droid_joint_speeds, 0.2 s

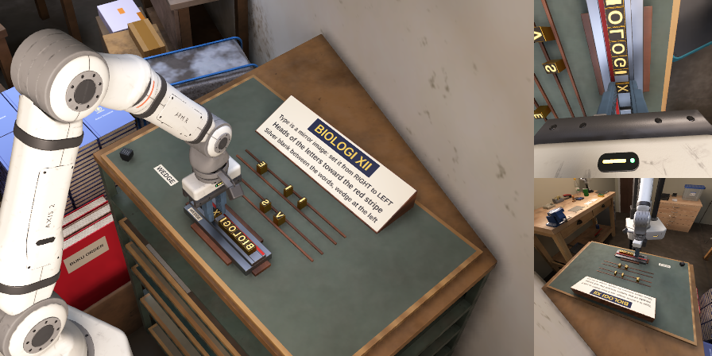R joints 15 22 124 0 35 -81, 471 -108 57, 0 0 -100, -91 41 0, 19. Torso joints 485. Camera -234 -567 1092, 60 29 -75, 44 -90 0

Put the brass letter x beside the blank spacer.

[0.00, 0.00, 0.00, 0.01, 0.00, -0.01, 0.71, 0.000]
